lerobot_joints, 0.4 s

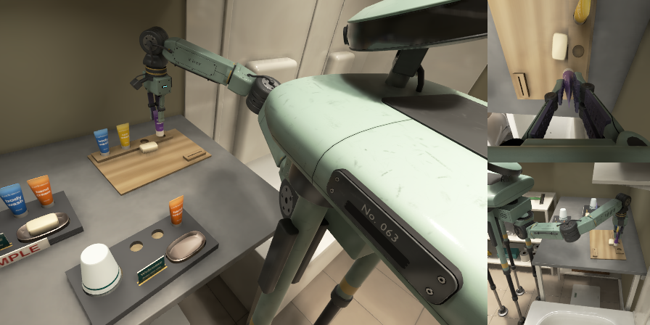R joints 13 106 -80 71 -79 104 -52, 772 242 959, 1 0 -100, 92 38 1, 15. Torso joints 588. Base. Camera -92 371 1408, 70 -41 -58, -40 -90 14
{"j1.pos": 12.9, "j2.pos": 105.6, "j3.pos": -79.9, "j4.pos": 70.8, "j5.pos": -78.8, "j6.pos": 104.3, "j7.pos": -51.7, "grip.pos": 13, "t1.pos": 588.5, "forward.pos": 0.0, "left.pos": 0.0, "turn_left.pos": 0.0}

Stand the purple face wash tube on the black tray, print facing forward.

{"j1.pos": 16.0, "j2.pos": 108.6, "j3.pos": -77.8, "j4.pos": 87.8, "j5.pos": -71.5, "j6.pos": 102.3, "j7.pos": -36.1, "grip.pos": 9, "t1.pos": 588.5, "forward.pos": 0.0, "left.pos": 0.0, "turn_left.pos": 0.0}
